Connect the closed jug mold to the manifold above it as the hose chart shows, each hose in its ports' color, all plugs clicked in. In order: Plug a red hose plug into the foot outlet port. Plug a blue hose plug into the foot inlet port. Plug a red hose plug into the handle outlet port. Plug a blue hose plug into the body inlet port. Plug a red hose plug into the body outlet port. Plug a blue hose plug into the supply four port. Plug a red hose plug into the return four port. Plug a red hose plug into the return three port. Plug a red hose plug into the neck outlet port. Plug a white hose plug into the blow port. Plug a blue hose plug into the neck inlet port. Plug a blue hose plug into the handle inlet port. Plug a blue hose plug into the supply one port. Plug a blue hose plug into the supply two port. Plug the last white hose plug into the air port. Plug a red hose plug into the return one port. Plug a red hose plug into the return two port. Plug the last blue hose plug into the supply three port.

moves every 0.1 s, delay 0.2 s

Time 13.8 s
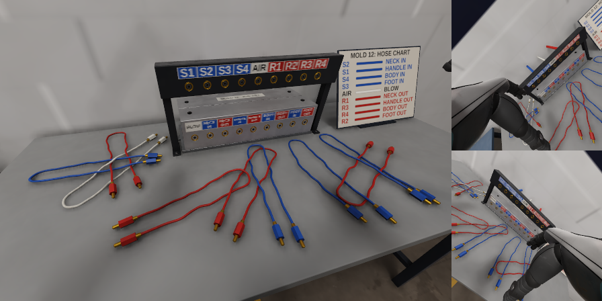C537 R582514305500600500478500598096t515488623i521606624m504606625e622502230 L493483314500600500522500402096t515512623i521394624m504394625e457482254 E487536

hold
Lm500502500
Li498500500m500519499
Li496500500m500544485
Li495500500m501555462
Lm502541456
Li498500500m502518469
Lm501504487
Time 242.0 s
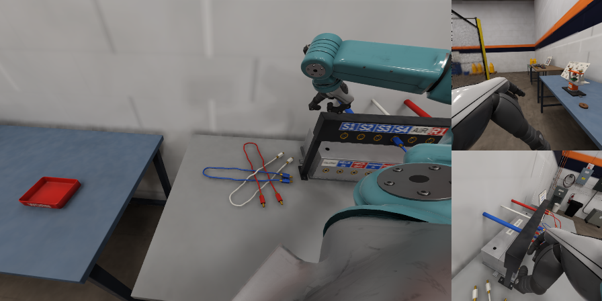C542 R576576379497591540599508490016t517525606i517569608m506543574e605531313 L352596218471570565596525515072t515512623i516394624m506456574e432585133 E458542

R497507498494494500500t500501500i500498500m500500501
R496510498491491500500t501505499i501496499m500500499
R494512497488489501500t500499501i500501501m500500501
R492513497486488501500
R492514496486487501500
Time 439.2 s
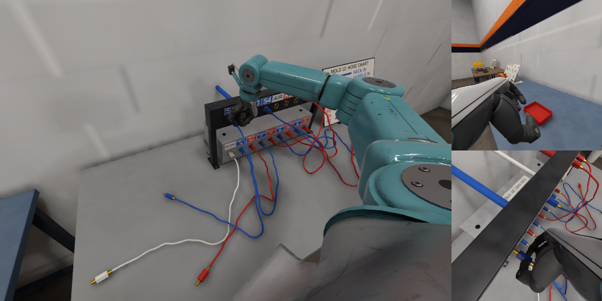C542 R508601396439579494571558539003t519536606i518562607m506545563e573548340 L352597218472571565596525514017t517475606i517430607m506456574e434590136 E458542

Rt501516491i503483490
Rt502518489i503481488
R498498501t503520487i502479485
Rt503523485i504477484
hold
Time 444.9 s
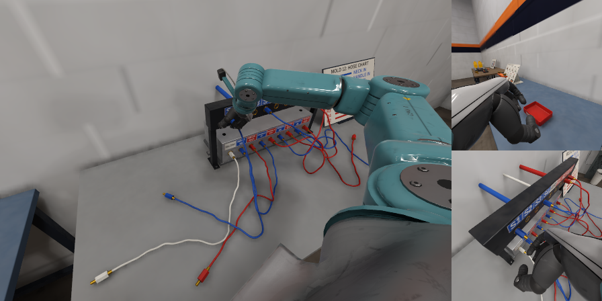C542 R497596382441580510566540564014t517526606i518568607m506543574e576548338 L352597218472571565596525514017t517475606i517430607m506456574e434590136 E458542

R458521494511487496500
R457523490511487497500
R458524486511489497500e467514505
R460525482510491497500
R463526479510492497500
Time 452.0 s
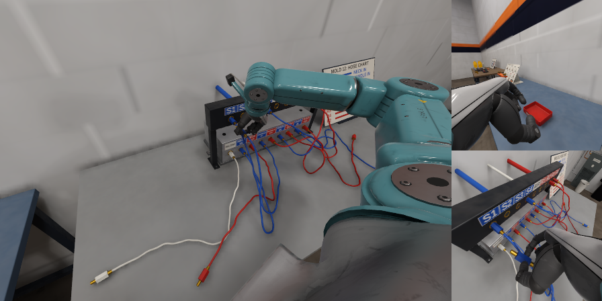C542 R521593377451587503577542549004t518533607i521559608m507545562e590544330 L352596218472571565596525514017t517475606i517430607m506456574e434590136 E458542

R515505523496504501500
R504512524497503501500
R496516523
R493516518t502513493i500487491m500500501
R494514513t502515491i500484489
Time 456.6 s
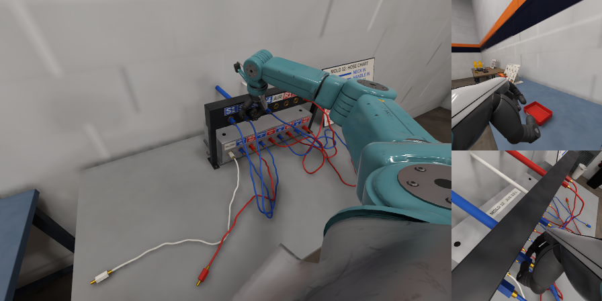C542 R519600404450587497579547539003t517534606i518560608m507545563e571550340 L352597218472571565596526514017t517475606i517430607m506456574e434590136 E458542

hold
hold
R495498505500500503500
R495498507499500504500
R494498508501499499500
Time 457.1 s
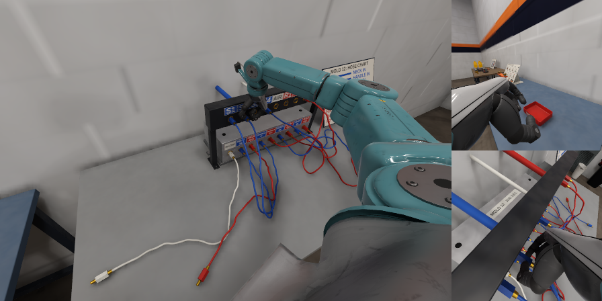C542 R519600404450586497579547539003t517534606i518560608m507545563e571550340 L352597218472571565596526514017t517475606i517430607m506456574e434590136 E458542

R493497508504499494500
R492498508501500500500
R492498509497500508500
R492498508500500503500
R492498507505500494500
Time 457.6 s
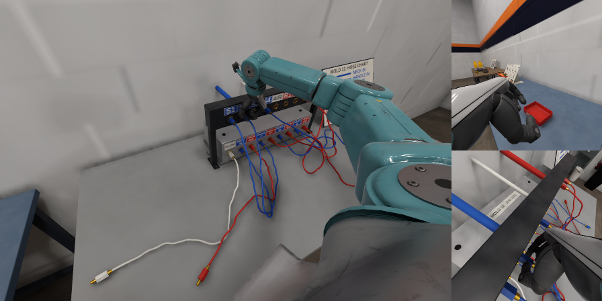C542 R519600406450586497579548538003t514534606i518560609m507545563e569550341 L352597218472571565596526514017t517475606i517430607m506456574e434590137 E458542

R494497504507501497500
R495497503508503505500
R496498503510505509500
R496498502511506508500
R496498502508504505500
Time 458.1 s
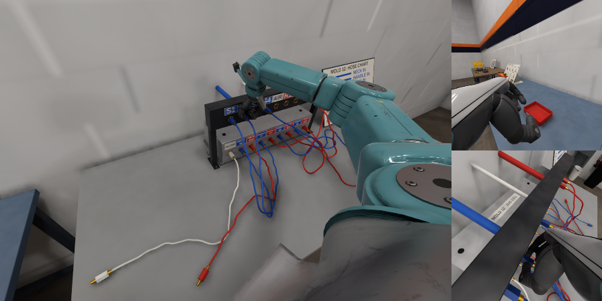C542 R518601407448585507580546539003t514535606i518561609m507545563e574550339 L352597218472571565596526514017t517475606i517430607m506456574e434590136 E458542

hold
R496497503
hold
Rt505517490i504481487
R497498501t502506497i502493496
R499500498500500500500t500499500i500501500
Rt500498500
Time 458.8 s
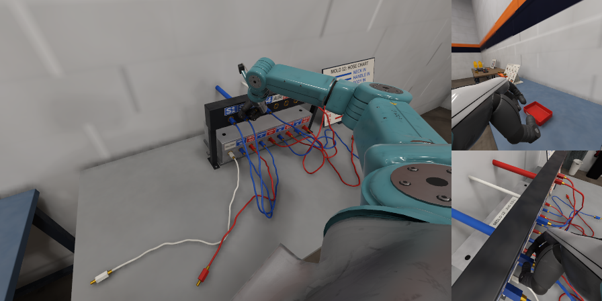C542 R518601406444581517580547539003t514535606i518561609m507545563e577550338 L352597218472571565596526514017t517475606i517430607m506456574e434590136 E458542

Rt499497501i499501500
R499500498t499497501i499502500
R500500496t500494501i499506499m500499502
R503499492t501493501i499508499m500499506
R507496486t502494500i499507498m500498507
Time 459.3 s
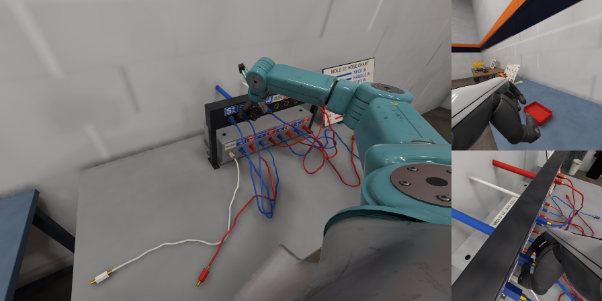C542 R518600406445582516580546539008t513531606i517564609m507545563e578550337 L352597218472571565596525514017t517475606i517430607m506456574e434590136 E458542

R512490478t503497499i500502499m500499507
R516485471i500499500m500500506
R518480467
R517477466
R513481474
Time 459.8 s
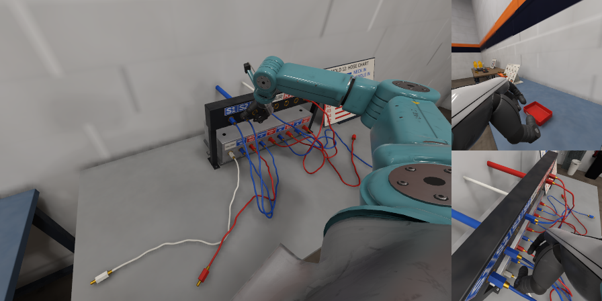C542 R524595395445582517580546539016t517525606i517570608m507543573e589545331 L352597218472571565596525514017t517475606i517430607m506456574e434590136 E458542

R509488483
R504494492
hold
hold
hold
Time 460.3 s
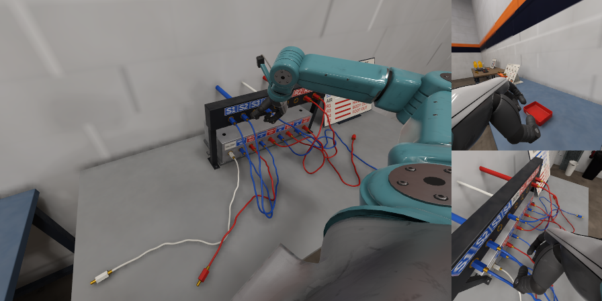C542 R529588385445582517580546538016t517525606i517570608m507543574e595541326 L352597218472571565596525514017t517475606i517430607m506456574e434590136 E458542

B497498504
B489491515
B477482530
B467474544
B459468555
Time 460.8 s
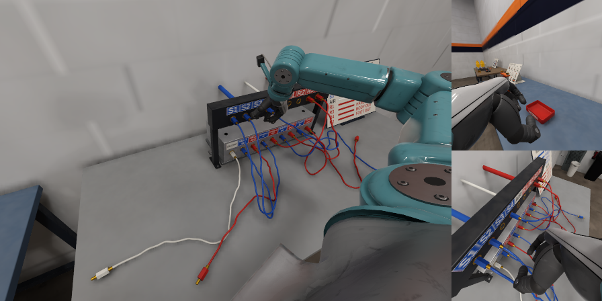C542 R529588385445582516580546538016t517525606i517570608m507543574e596541325 L352597218472571565596525514017t517475606i517430607m506456574e435590136 E458542

B456465561
B455464562
B458466558
B463470551
B472477539
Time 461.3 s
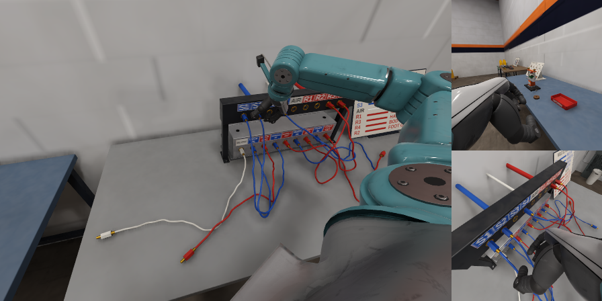C542 R529588385445582516580546538016t517525606i517570608m507543574e594541325 L352596218472570565596526514017t517475606i517430607m506456574e430590138 E458542

B483487524
B494496509
hold
hold
hold
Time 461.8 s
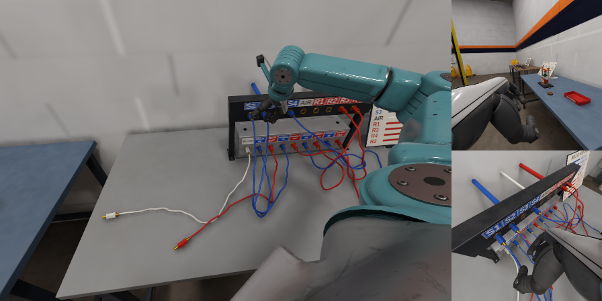C542 R529588385445582516580546539016t517525606i517570608m507543574e595541326 L352597218472571565596525514017t517475606i517430607m506456574e435590136 E458542

hold
hold
hold
R495502498501498500500
R489505495502496500500t501503499i501496498
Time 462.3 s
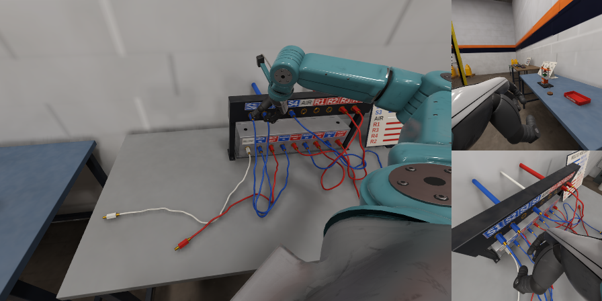C542 R529588385445582516580546538016t517525606i517570608m507543574e595541326 L352597218472571565596525514017t517475606i517430607m506456574e434590136 E458542

R478509491503493499500t500501501i500498500
R468513488504490498500t501504499i501495498m500500499
R459517484505488498500t500500501i500500501m500500501
R454519482506486498500
R453519481507485499500
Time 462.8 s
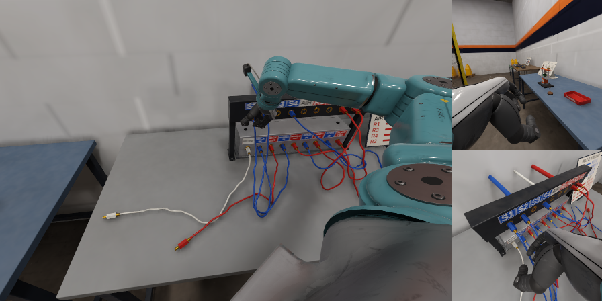C542 R513595378444582513573541555012t517527606i518566607m507543574e590545330 L352597218472571565596525514017t517475606i517430607m506456574e434590136 E458542

R452519481507485499500i500501500
R452519481507485498500
R452520481507485498500e466518513
R452519481507485499500
R453519482507485499500
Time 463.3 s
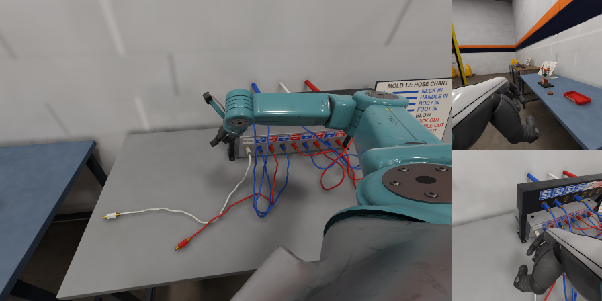C542 R490604369444583508557531576014t517526607i517567608m507543575e574556338 L352597218472571565596525514017t517475606i517430607m506456574e434590136 E458542

R453519481507485498500
R452519481507485498500
R452519481507485498500
R453520481507485499500e461515499
R453519481507485499500e461512497
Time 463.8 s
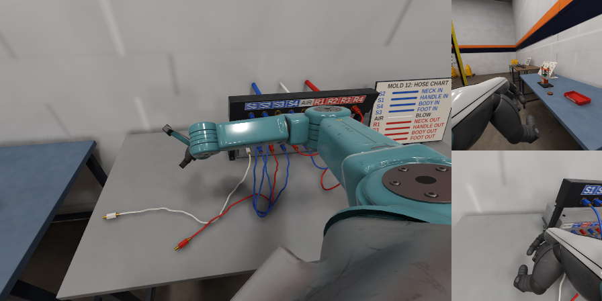C542 R464615359446584503534519592014t517526607i517567608m507543575e554566341 L352597218472571565596525514017t517475606i517430607m506456574e434590136 E458542

R453518482507485499500e461512495
R452519481507485498500e462512493
R452519481507485498500e460512490
R452519482507485499500e461510488
R453519482507485499500e460509485
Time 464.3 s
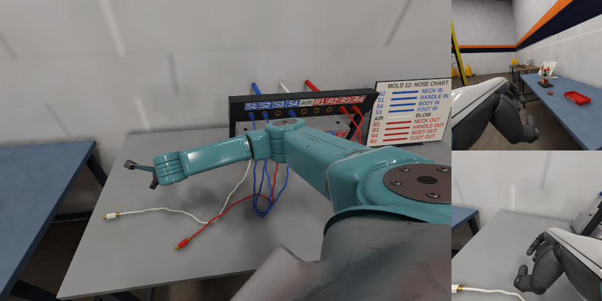C542 R438625349449586499508506600014t517526607i517567608m507543575e532573338 L352597218472571565596525514017t517475606i517430607m506456574e434590136 E458542

R453519482507486499500e461507483
R455520482506486499500
R460523485505488499500
R468526488504491499500
R478527493503495499500
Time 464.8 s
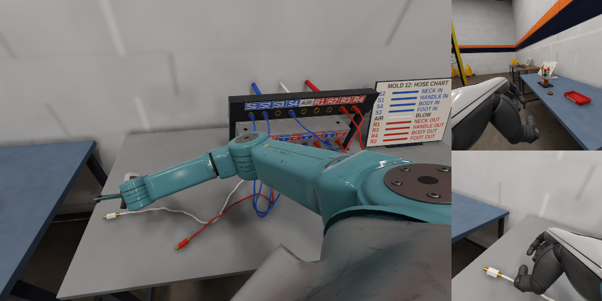C542 R414636340452588496482494598014t517526607i517567608m507543575e512577328 L352597218472571565596525514017t517475606i517430607m506456574e434590136 E458542

R487525497501497500500
R494519499
R497513500
R499506501
hold
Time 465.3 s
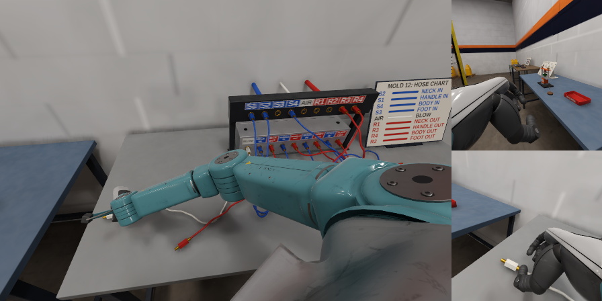C542 R407648338453588495476492597014t517526607i517567608m507543575e504582320 L352597218472571565596525514017t517475606i517430607m506456574e434590136 E458542

hold
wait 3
R499501500
hold
R499500500
hold
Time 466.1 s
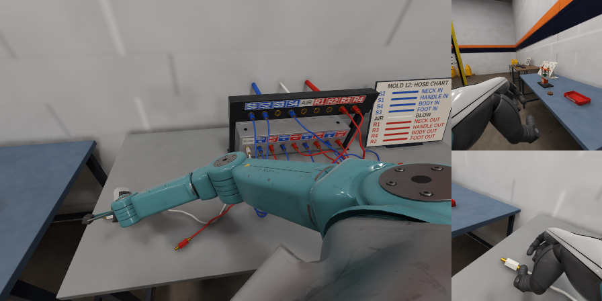C542 R406648338453588495476492597014t517526607i517567608m507543575e504582319 L352597218472571565596525514017t517475606i517430607m506456574e434590136 E458542

hold
R497503500
R494507500501501500500
R491513500
R488517500500502500500
R490518499
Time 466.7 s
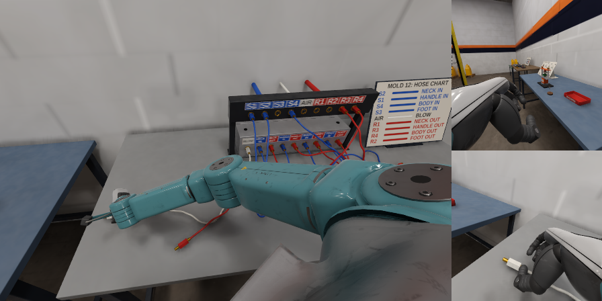C542 R404651338453588496477492597014t517526607i517567608m507543575e500583315 L352597218472571565596525514017t517475606i517430607m506456574e434590136 E458542

R493516498
R496511499
R497506500
hold
hold
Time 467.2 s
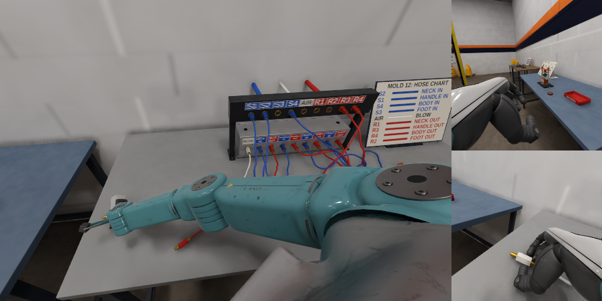C542 R400658338453588497478492597014t517526607i517567608m507543574e492585305 L352597218472571565596525514017t517475606i517430607m506456574e434590136 E458542

hold
Rt500505500i500495500
hold
Ri500495500
Ri501495500
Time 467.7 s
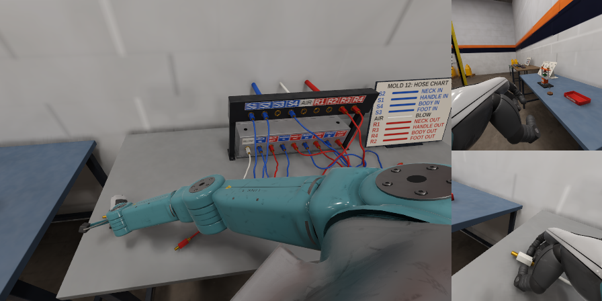C542 R400658338453588497478492597009t517530607i518564608m507543574e492585305 L352597218472571565596525514017t517475606i517430607m506456574e434590136 E458542

Ri500499500
Rt501506496i502492495m500500499
Rt502516491i503484490m500500497
Rt503522486i505479485
Rt503521488i503480487m500500497
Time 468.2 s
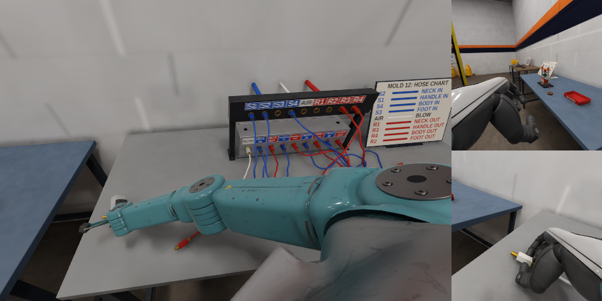C542 R400658338453588497478492597004t517532605i520560606m507544573e492585305 L352597218472571565596525514017t517475606i517430607m506456574e434590136 E458542

Rt503519490i501480489m500500497
Rt503515493i503484492m500500497
Rt502511495i502486494m500500497
Rt502514493i503484491m500500497
Rt503517490i504482488m500500497
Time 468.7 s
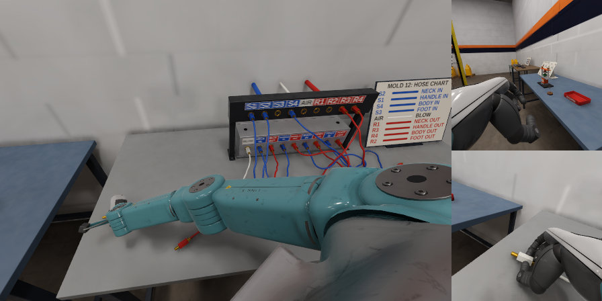C542 R400658338453588497478492597003t517534606i518560608m507544568e492585305 L352597218472571565596525514017t517475606i517430607m506456574e434590136 E458542

R500498500t503520488i505480486m500500497
R500493500t503522486i504478484m500500497
R500485500t503520489i505479486e506493516
R500477500t502516492i504482489m500501498e509490522
R500468500t502512494i503486492m500501498e511488525
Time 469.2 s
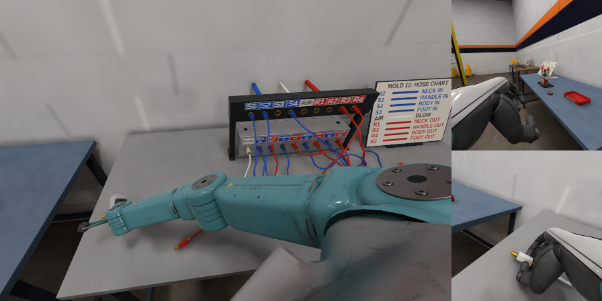C542 R400655338453588497478492597003t518534605i518560608m507544564e494583308 L352597218472571565596525514017t517475606i517430607m506456574e434590136 E458542

R500460500t501509495i502488493e511485526
R500453501t502512494i503486492m500501499e510481525
R503451501t502515492i504484489m500501500e510480524
R509454502499502500500t502517490i504482487e513481524
R516460504497504501500t502519488i504480485m500500501e517485523
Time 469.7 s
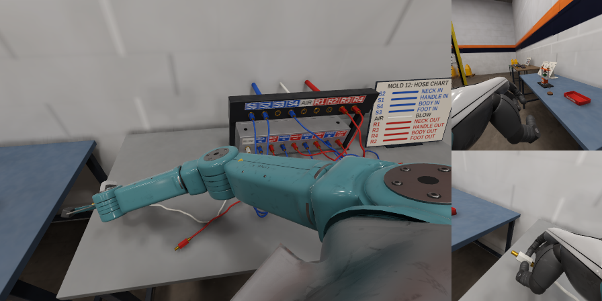C542 R401631338453588497479492597004t518534606i518560608m507545562e500575322 L352597218472571565596525514017t517475606i517430607m506456574e434590136 E458542

R526468507496506501500t502522487i505478484e524489523
R535476510495508501500i505478483e530493522
R543484512493510502500e536497521
R548489513492512502500t502522486e541498520
R551491514492512502500e542499517
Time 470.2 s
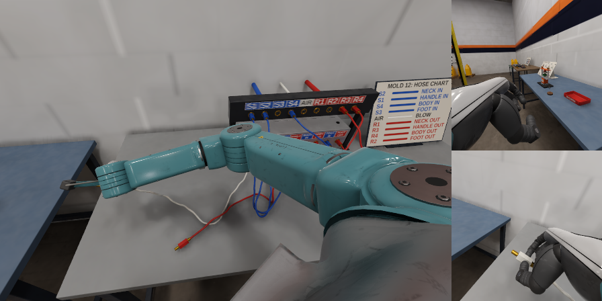C542 R416617342450586497491499600004t518534606i518560608m507545562e514570333 L352597218472571565596525514017t517475606i517430607m506456574e434590136 E458542

R552491514493512502500e544498515
R553492514493512502500e545496512
R553492514492513502500e545495509
R552492514492513502500e546493506
R552492514492512502500e546492503
